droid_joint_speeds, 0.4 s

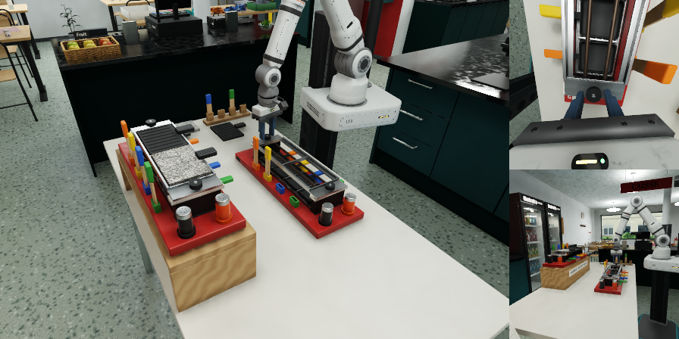R joints 75 28 130 1 22 79, 163 -380 124, 0 0 -100, 43 -90 0, 38. Torso joints 611. Base. Camera 1233 -729 719, -80 22 -56, 27 96 0

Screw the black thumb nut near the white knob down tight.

[0.00, 0.00, 0.00, -0.01, 0.01, -2.04, 0.65, 0.000, 0.000, 0.000, 0.000]
